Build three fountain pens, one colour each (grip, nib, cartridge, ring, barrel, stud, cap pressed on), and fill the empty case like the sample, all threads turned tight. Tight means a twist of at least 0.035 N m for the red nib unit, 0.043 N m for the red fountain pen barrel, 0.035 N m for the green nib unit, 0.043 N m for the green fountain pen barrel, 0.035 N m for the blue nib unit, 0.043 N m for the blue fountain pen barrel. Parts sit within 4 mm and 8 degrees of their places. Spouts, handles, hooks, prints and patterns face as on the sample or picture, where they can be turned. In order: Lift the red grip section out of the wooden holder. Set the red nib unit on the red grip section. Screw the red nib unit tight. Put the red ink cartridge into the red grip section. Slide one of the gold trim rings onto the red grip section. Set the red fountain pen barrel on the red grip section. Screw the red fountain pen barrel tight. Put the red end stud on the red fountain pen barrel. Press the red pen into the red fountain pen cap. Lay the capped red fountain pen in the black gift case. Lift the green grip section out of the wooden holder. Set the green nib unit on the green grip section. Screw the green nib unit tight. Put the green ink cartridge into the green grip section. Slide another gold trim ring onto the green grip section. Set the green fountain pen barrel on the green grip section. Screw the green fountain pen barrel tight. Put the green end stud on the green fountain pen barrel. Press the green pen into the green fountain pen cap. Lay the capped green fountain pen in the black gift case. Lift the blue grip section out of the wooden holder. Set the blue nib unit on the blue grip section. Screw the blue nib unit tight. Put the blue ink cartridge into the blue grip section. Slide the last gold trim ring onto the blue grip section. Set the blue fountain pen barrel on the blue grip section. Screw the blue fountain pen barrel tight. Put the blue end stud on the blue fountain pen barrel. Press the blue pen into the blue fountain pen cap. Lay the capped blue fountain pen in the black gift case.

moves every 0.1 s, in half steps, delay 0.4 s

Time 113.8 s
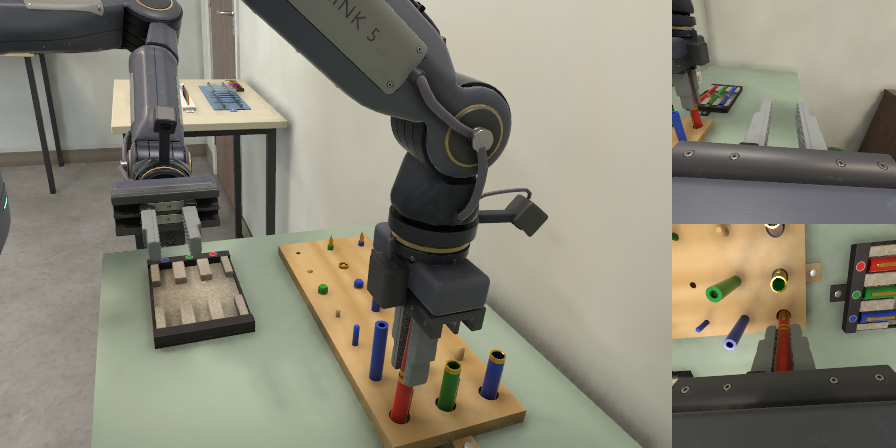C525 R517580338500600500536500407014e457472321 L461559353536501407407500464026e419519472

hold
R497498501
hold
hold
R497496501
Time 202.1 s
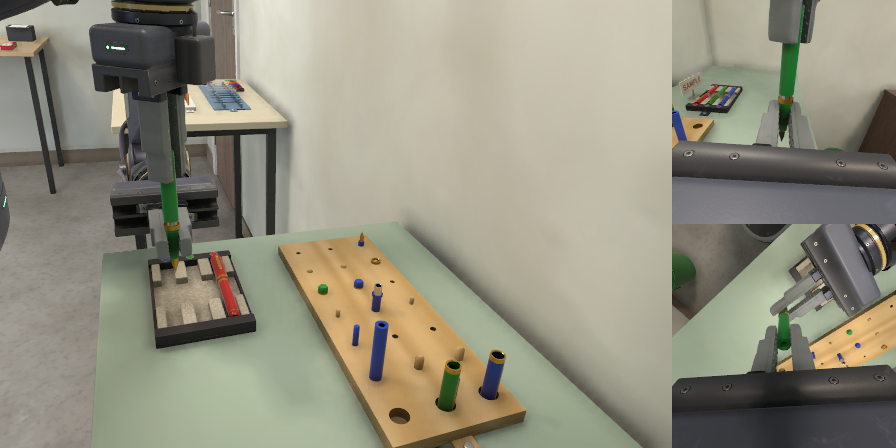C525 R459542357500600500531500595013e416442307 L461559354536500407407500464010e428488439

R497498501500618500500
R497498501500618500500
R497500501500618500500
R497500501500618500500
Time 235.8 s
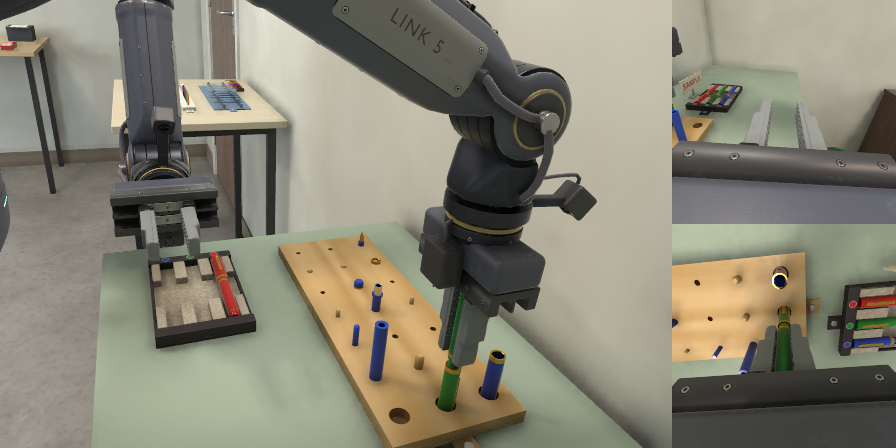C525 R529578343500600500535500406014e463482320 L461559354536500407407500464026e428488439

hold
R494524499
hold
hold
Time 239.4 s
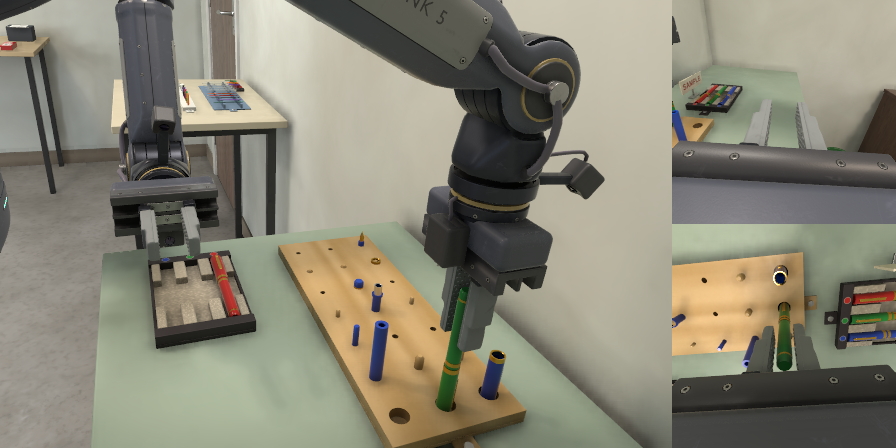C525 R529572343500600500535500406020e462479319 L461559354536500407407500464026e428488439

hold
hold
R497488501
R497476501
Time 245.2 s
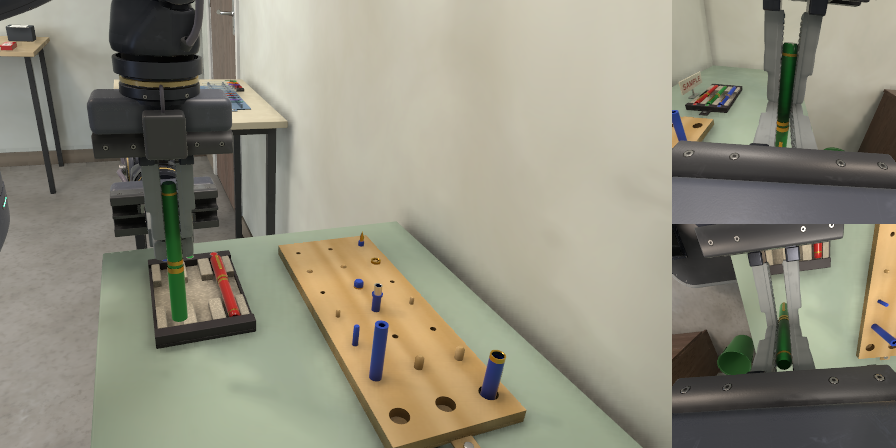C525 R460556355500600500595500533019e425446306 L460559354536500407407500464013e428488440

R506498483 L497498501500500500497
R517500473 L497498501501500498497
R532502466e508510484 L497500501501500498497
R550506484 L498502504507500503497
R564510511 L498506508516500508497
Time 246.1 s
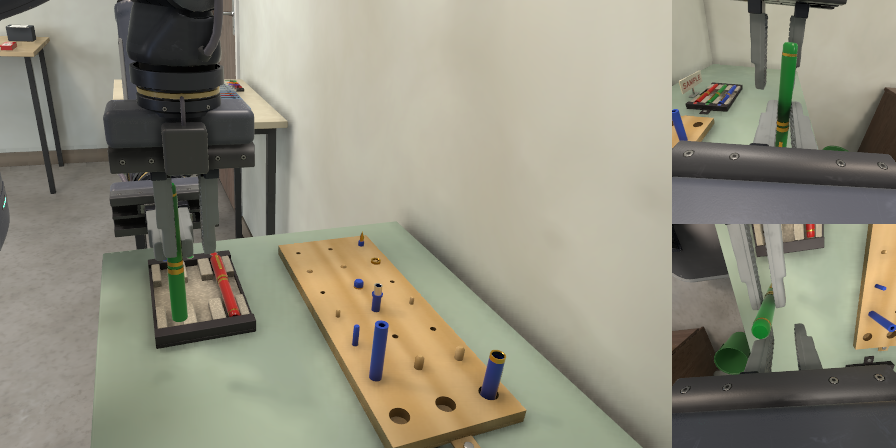C525 R468557349500600500595500533022e427448303 L460560354536503407407500464013e427487439

R575516565 L490532553563500526497e449428449
R576516563 L491534565564500524500e455442432
R575516560499498497500 L492536567564500524500e460458399
R574520560 L490538566564500524497e465478366
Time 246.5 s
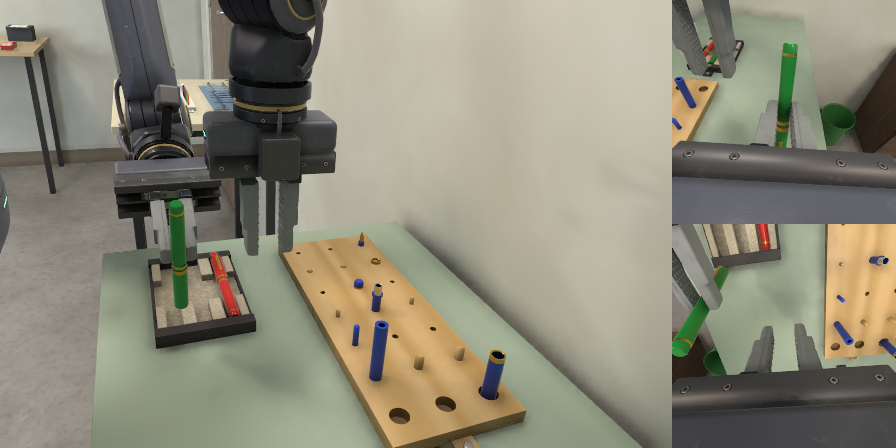C525 R485560359500600500594500533022e442457310 L460564359533538413407500464013e419470434

R563532554501498498500 L489542564564500524497e471506342
R552544545 L489544561565500527497
R530554525 L488544548559498524497
R511562510 L490542535550498520497
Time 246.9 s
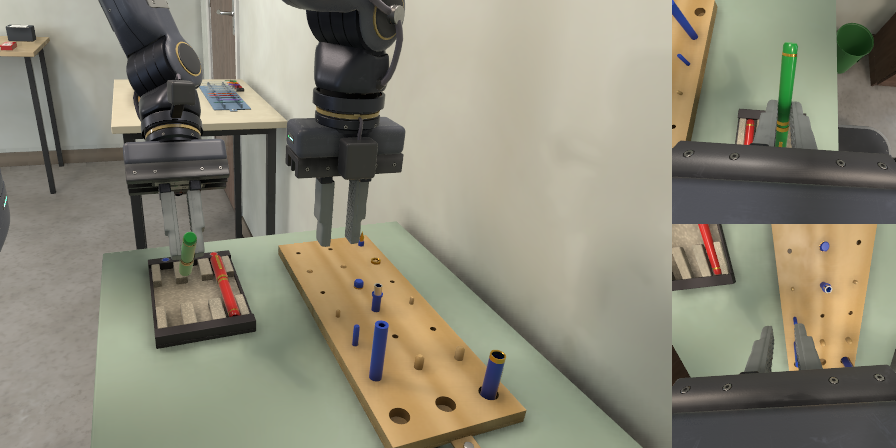C525 R502564372500600500594500534022e455469321 L459572372522578442406500465013e409457418

R501556503 L491536520533500514497
R499550502500498500500 L493530510519500507497
R497536501 L496520505508500502497
R497522501 L497512501502500501497
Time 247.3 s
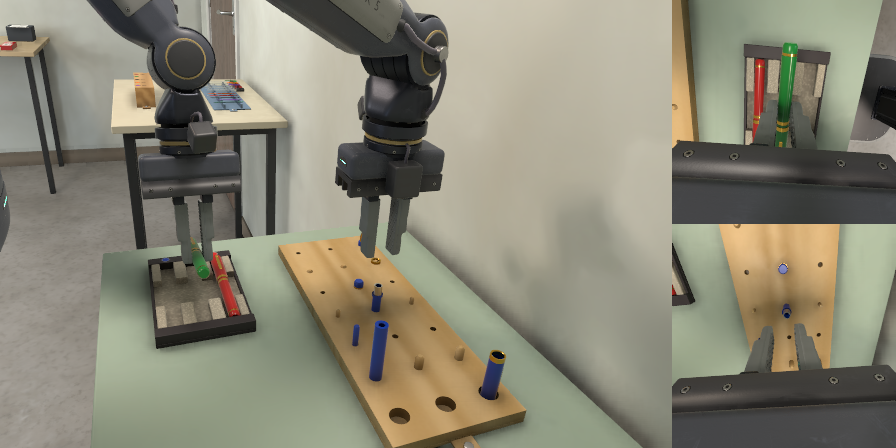C525 R514574382500600500594500535022e463482331 L457581385506599484407500464013e404463386

R497510501 L496504500500500500497
R497502501 L497502501500500500497
L497500501500500500497
L497498501500500500497
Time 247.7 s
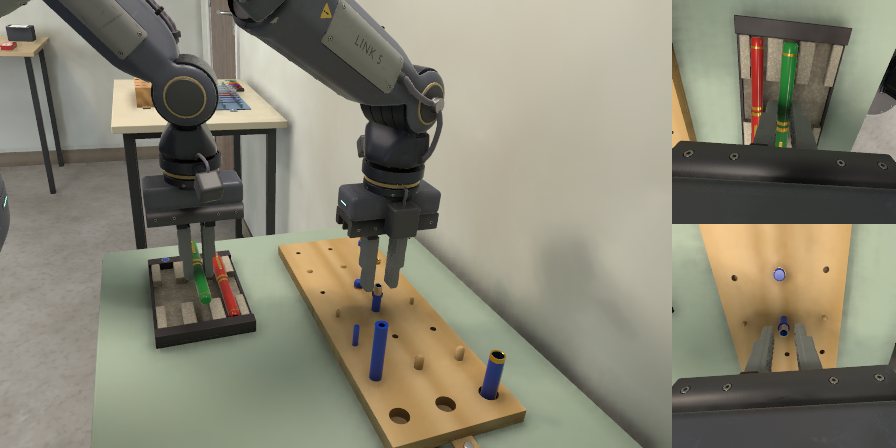C525 R514585382500600500593500536022e466488333 L457587387500600501407501464013e403472375

L497498501500500500497
L497498501500500500497
L497498501500500500497
L496500503502500501500
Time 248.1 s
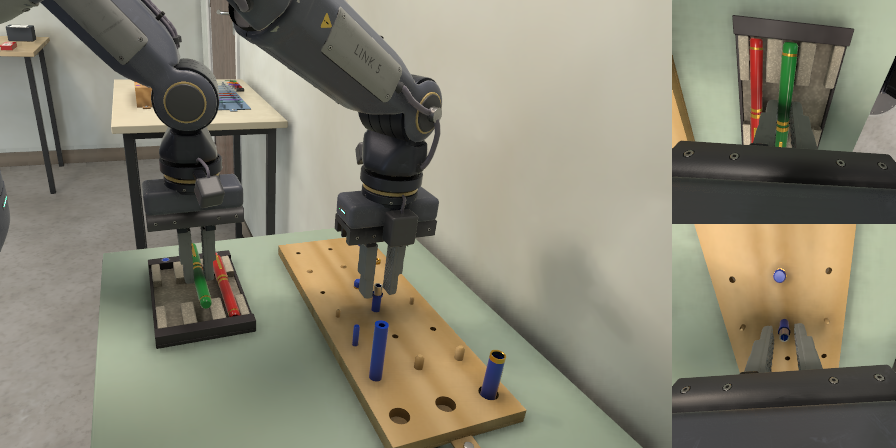C525 R514587382500600500593500536022e466489333 L457588387500600501407500464013e404472374

L497502505509500504500
L497506505511500505500
L498508504
L498510504
L499510502
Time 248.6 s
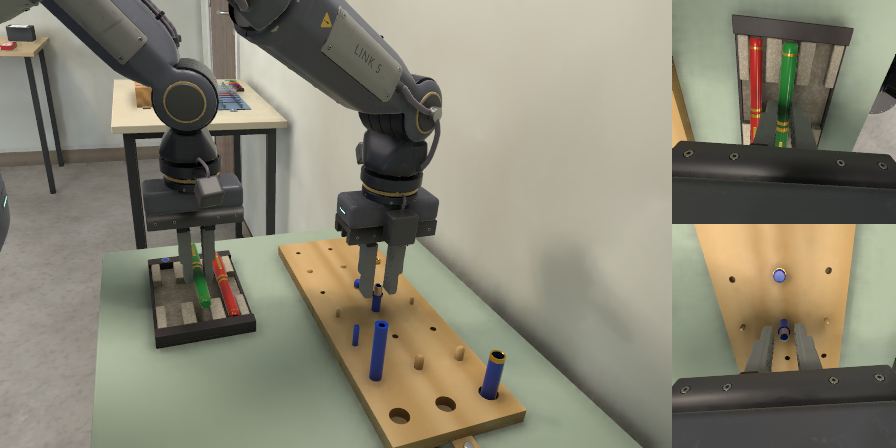C525 R514586382500600500593500536022e466488333 L456588387500600502407500464013e404472374

L497510501
L498508499
L500508496
L500508496498500499500
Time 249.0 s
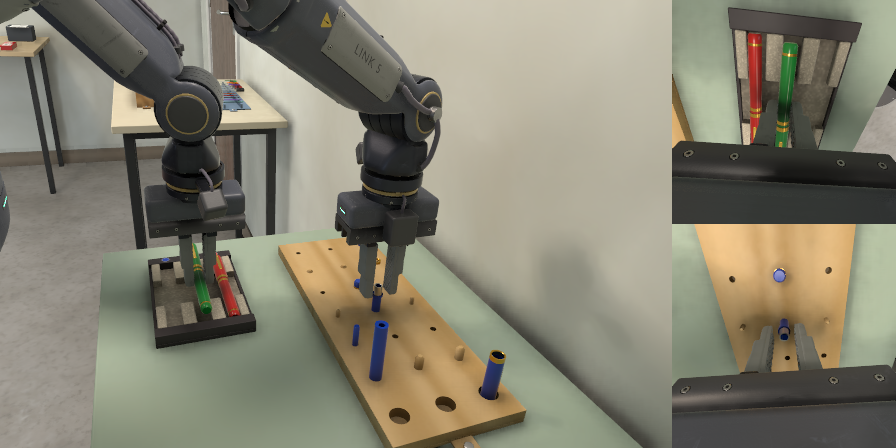C525 R514586382500600500593500536022e466488333 L456590388497600507407500464013e404476371

L499508497495500497500
L497508501491500496508
L498506504491500496500
hold
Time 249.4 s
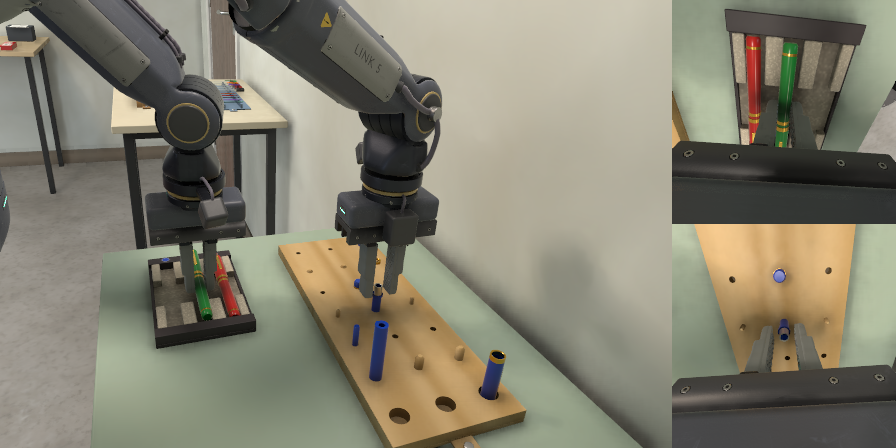C525 R514586382500600500593500536022e466488333 L457592388497600507407500464013e405477371

hold
hold
hold
hold
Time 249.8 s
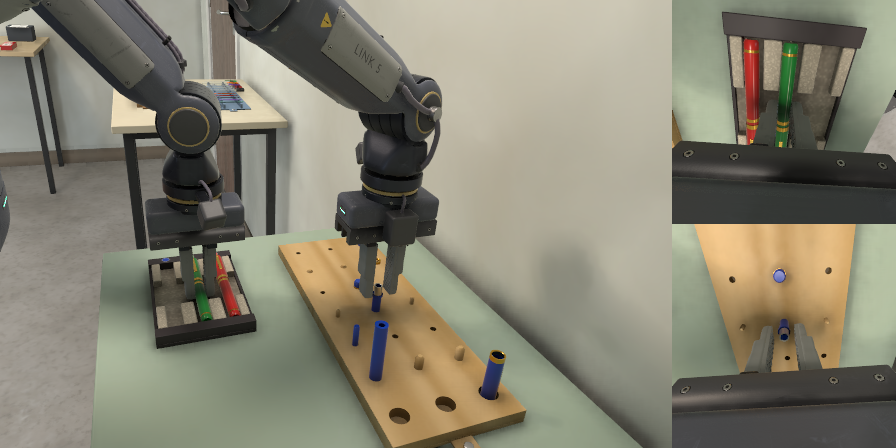C525 R514586382500600500593500536022e466488333 L457594387499600501407500464013e407476374

R497498501500500500478 L500500500501500498510
L500500500501500498506
L497498501
hold
hold
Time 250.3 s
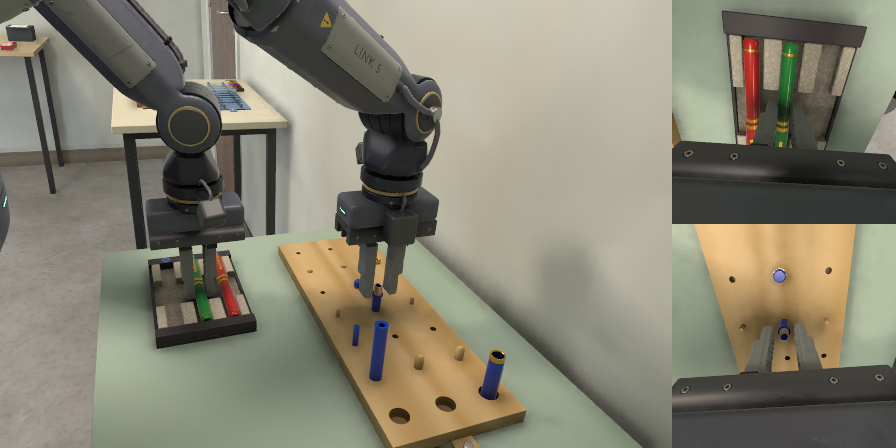C525 R514586382500600500593500536022e466488333 L457594388499600501407500464020e407476375

hold
R497494501 L497496501
R497488501 L497494501
R497478501 L497486501
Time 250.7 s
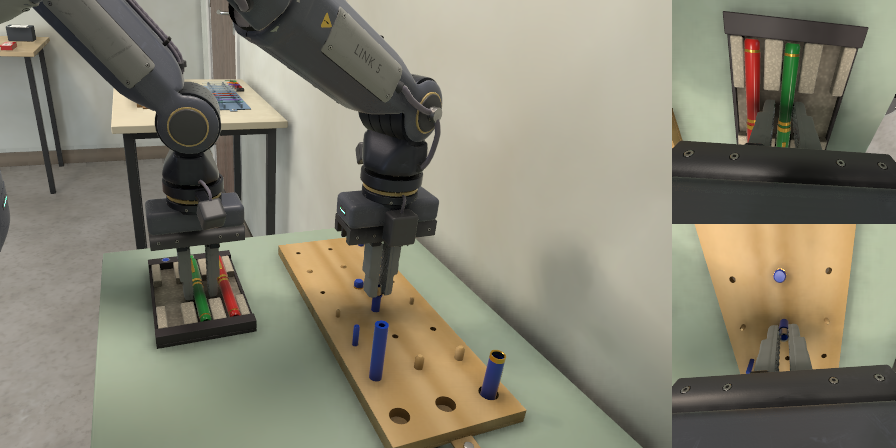C525 R514586382500600500593500536009e466488333 L457594388500600502407501464019e407476374

R497470501 L497478501
R497468501 L497474501
R497474501 L497474501
R497484501 L498478499
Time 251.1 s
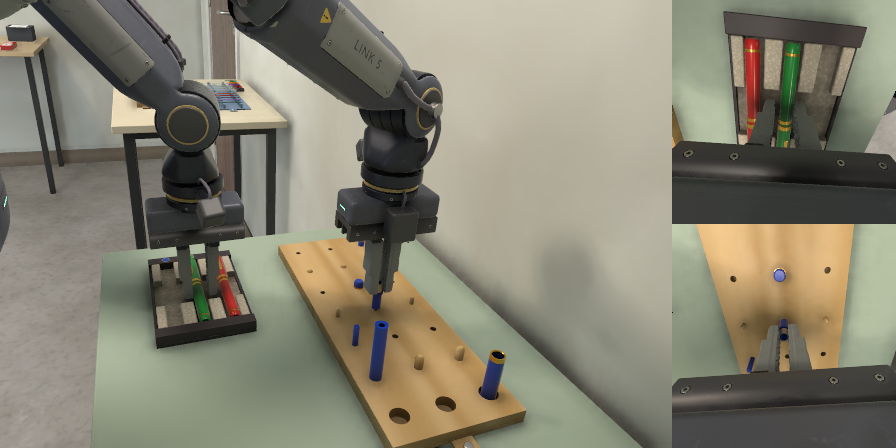C525 R514585382500600500593500536009e466488333 L457594388500600501407500464019e407476374

L498484499
L497492501
hold
hold
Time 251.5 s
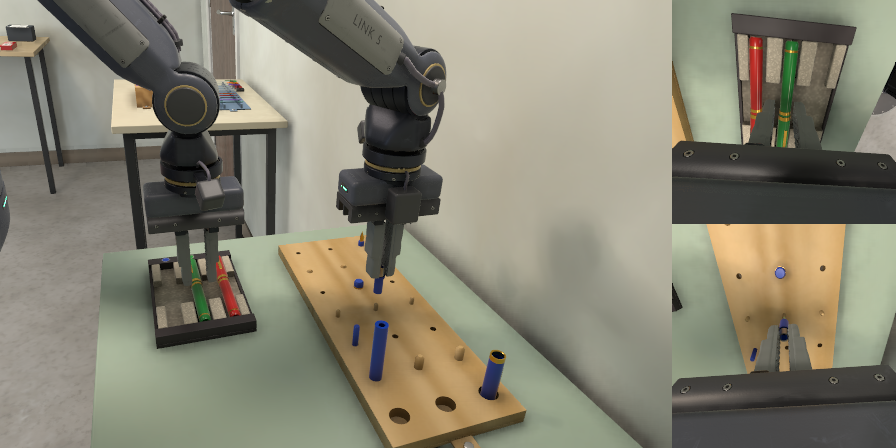C525 R514579382500600500593500536009e465485332 L457588387500600501407501464019e405473375

L496504500502500492497
L494508499506500483500
L492508498507502477500
L492510498506502478500
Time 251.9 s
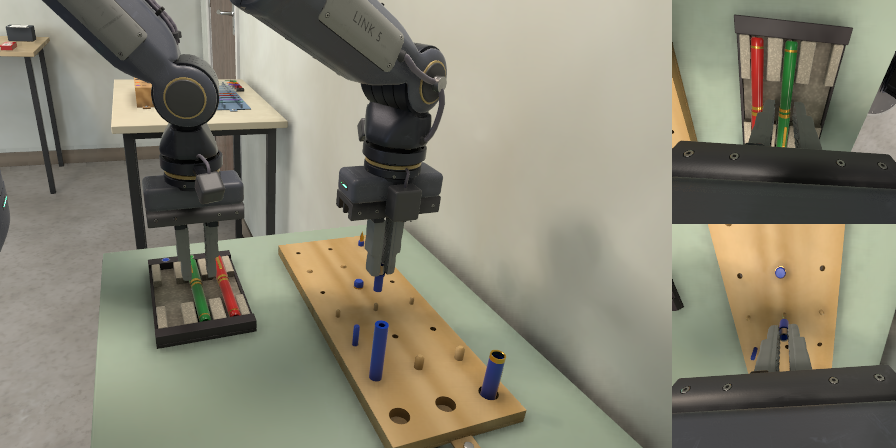C525 R514579382500600500593500536009e465484332 L457587387500600502407501464019e404472375

L496512500503500488500
L499512502
L501514503
L499516502
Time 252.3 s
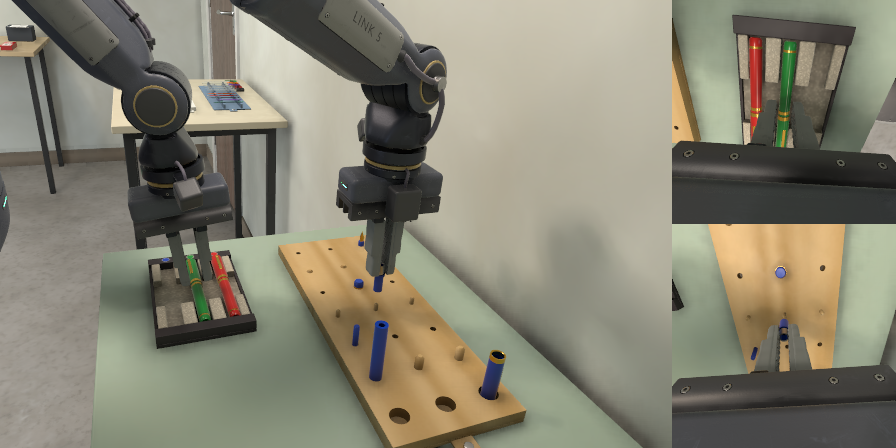C525 R514579382500600500593500536009e465484332 L456589387513599505408514465016e400471372

L499514502
L499512502
hold
hold
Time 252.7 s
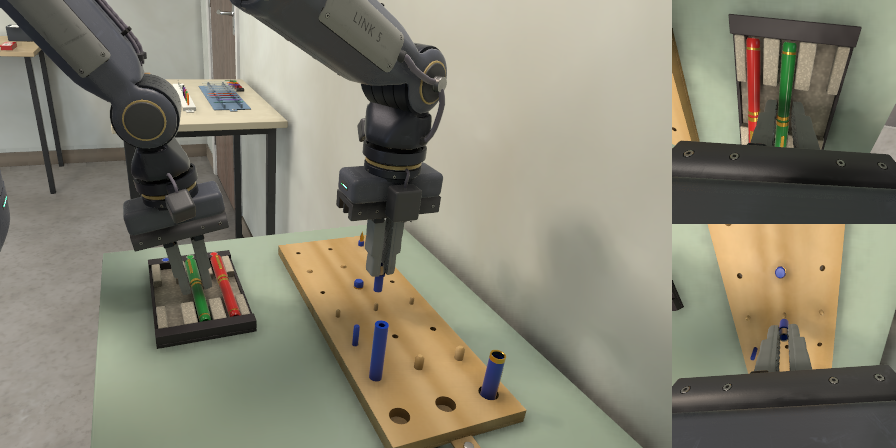C525 R514579382500600500593500536009e465484332 L456592387516599506408517465016e400472371

L500498500
hold
L497500501501500498497
L497498501501500498497
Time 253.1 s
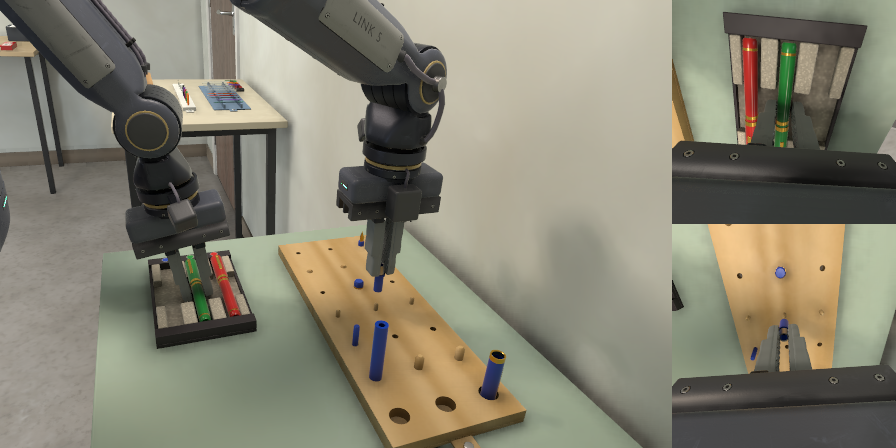C525 R514579382500600500593500536009e465484332 L456594387516599506408517465016e402473371

L497498501500500500500
L499498502500500500497
L499500502500500500497
L497498501
L497498501500500500497
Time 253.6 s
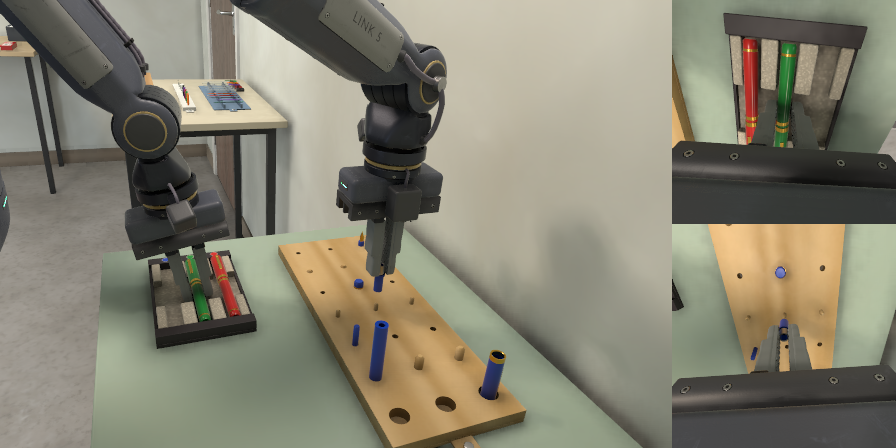C525 R514579382500600500593500536009e465484332 L456594387516598507408518465013e402473371

L497498501500500500497
L497500501500500500497
L497500501500500500497
L497498501500500500497
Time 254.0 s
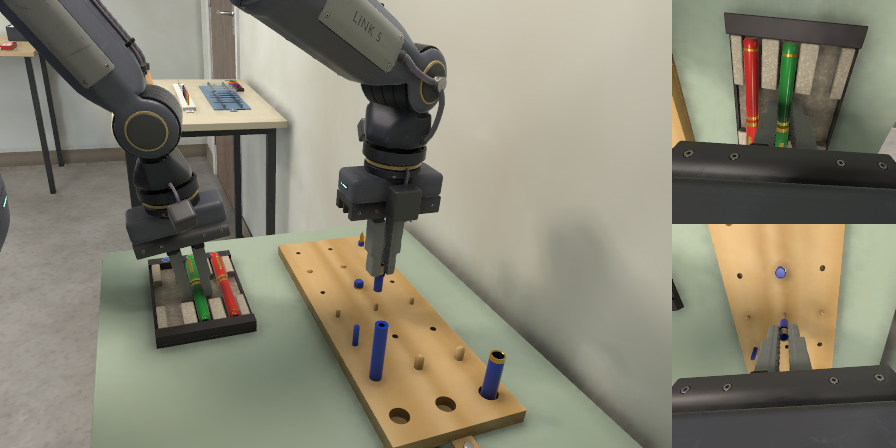C525 R514579382500600500593500536009e465484332 L456594387516598507408517465013e402473371

hold
L498496499
L498494499
L499494502497500507500
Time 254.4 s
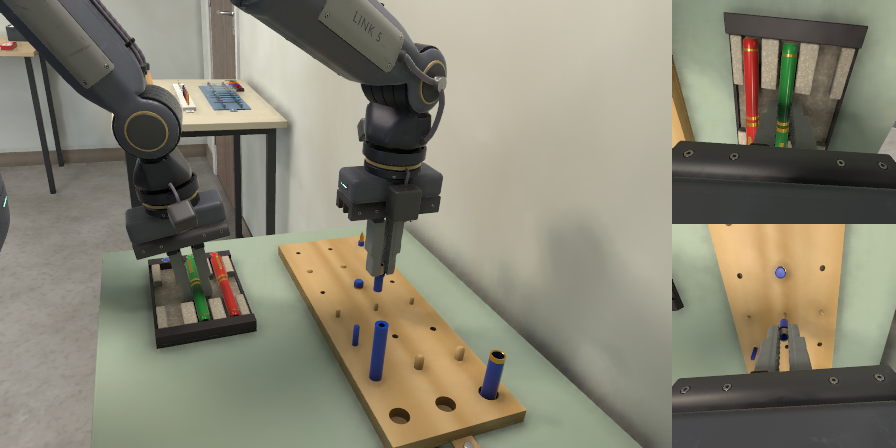C525 R514579382500600500593500536009e465484332 L456594387516599507408517465013e402474371

L499498502493500514500
L499500502492500521500
L499500502491500524500
L499498502490500526500e533520523
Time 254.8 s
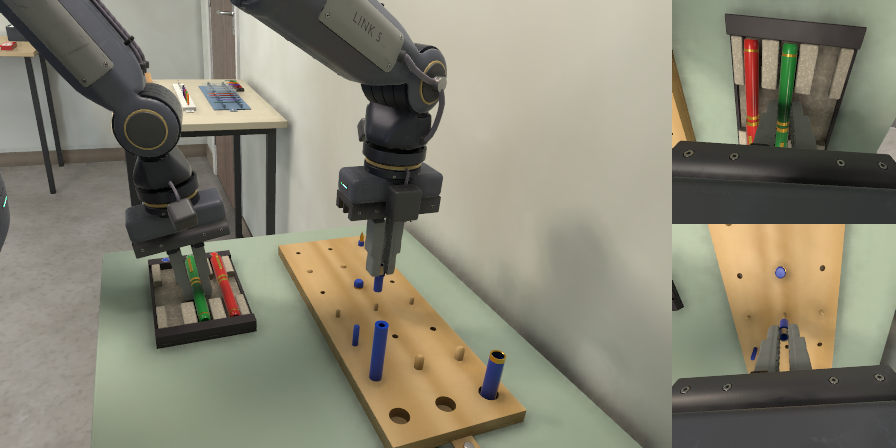C525 R514579382500600500593500536009e465484332 L456594387515599506408516465013e401473371

L499498502490498526500
L499498502491498523500
L499498502494500517500
L497500501496500509500
